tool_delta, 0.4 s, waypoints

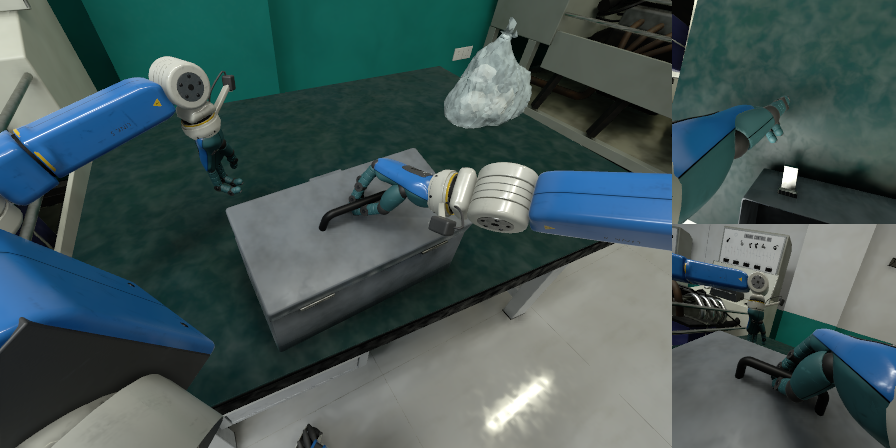R 34 357 386, -63 77 10, -42 -44 79, 0, tips 15 40 123, 21 48 124, 4 47 121. L -180 410 519, 71 70 -9, 68 -71 -18, 0, tips 65 -95 79, 23 -80 105, 5 -84 111. Base. Camera 1342, 0 72 69, 100 0 0

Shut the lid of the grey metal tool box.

R485509524506499504500t504524490i497482490m500499499 L471475547494489495500t500500500i500500501m500500500 B500500500
